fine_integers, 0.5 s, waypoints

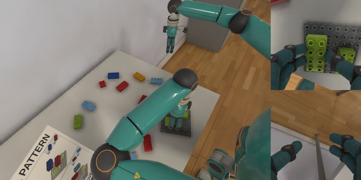R 655 -346 64, -3 3 -100, -54 84 4, 46, tips 0 -32 146, 12 31 147, -12 31 147. L 381 52 62, -3 5 -100, 48 -87 -6, 25, tips 0 21 145, 12 -21 146, -12 -21 146. Base. Camera 292 353 640, 43 -44 -79, -76 -65 -5
65468,-34558,6353,8877,-29942,-601,4559,0,-3207,14559,1152,3060,14676,-1151,3064,14675,38113,5211,6211,-29889,-7700,259,2540,0,2132,14467,1151,-2118,14638,-1152,-2118,14639,0,0,0

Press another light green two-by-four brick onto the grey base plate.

65469,-34542,6354,8878,-29943,-605,4567,0,-3234,14584,1151,3084,14682,-1151,3088,14681,38096,5096,5327,-29996,-7719,154,1091,0,-302,13409,1152,-24,13842,-1152,-24,13842,0,0,0
